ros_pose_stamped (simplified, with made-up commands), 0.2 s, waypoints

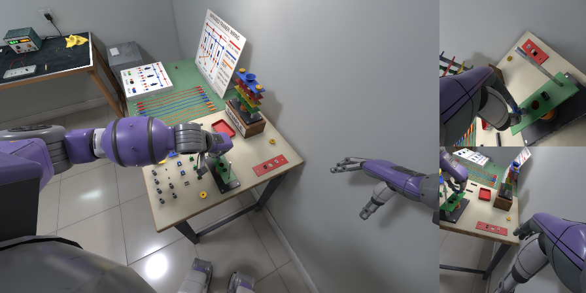R 328 -249 200, -8 16 -98, 91 42 0, 96, tips 15 -12 123, 21 106 124, 4 106 125, -13 107 122. L 412 114 86, 18 19 -97, -69 72 1, 2, tips 14 -33 124, 16 -57 125, 7 -44 64, -10 -42 56. Base. Camera 93 20 605, 56 16 -82, 27 -96 0
right_pose: {position: {x: 0.3281, y: -0.2486, z: 0.2004}, orientation: {x: -0.535, y: -0.840, z: -0.046, w: 0.074}}
right_gripper: {position: 0.0960}
right_thumb: {thumb_x: 0.0150, thumb_y: -0.0121, thumb_z: 0.1231}
right_index: {index_x: 0.0211, index_y: 0.1057, index_z: 0.1242}
right_middle: {middle_x: 0.0040, middle_y: 0.1063, middle_z: 0.1253}
right_ring: {ring_x: -0.0125, ring_y: 0.1067, ring_z: 0.1216}
left_pose: {position: {x: 0.4124, y: 0.1139, z: 0.0864}, orientation: {x: -0.368, y: 0.921, z: 0.054, w: 0.118}}
left_gripper: {position: 0.0021}
left_thumb: {thumb_x: 0.0141, thumb_y: -0.0333, thumb_z: 0.1238}
left_index: {index_x: 0.0159, index_y: -0.0566, index_z: 0.1254}
left_middle: {middle_x: 0.0067, middle_y: -0.0442, middle_z: 0.0635}
left_ring: {ring_x: -0.0099, ring_y: -0.0422, ring_z: 0.0559}
base: {forward: 0.0000, left: 0.0000, turn_left: 0.000}

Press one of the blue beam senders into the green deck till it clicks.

right_pose: {position: {x: 0.3282, y: -0.2488, z: 0.2003}, orientation: {x: -0.535, y: -0.840, z: -0.046, w: 0.074}}
right_thumb: {thumb_x: 0.0149, thumb_y: -0.0120, thumb_z: 0.1231}
right_index: {index_x: 0.0211, index_y: 0.1056, index_z: 0.1243}
right_ring: {ring_x: -0.0126, ring_y: 0.1067, ring_z: 0.1216}
left_pose: {position: {x: 0.4104, y: 0.1133, z: 0.0814}, orientation: {x: -0.376, y: 0.918, z: 0.053, w: 0.117}}
left_gripper: {position: 0.0000}
left_thumb: {thumb_x: 0.0169, thumb_y: -0.0495, thumb_z: 0.1187}
left_index: {index_x: 0.0189, index_y: -0.0401, index_z: 0.1190}
left_middle: {middle_x: 0.0066, middle_y: -0.0441, middle_z: 0.0640}
left_ring: {ring_x: -0.0098, ring_y: -0.0414, ring_z: 0.0564}
base: {forward: -0.0001, left: 0.0000, turn_left: 0.000}
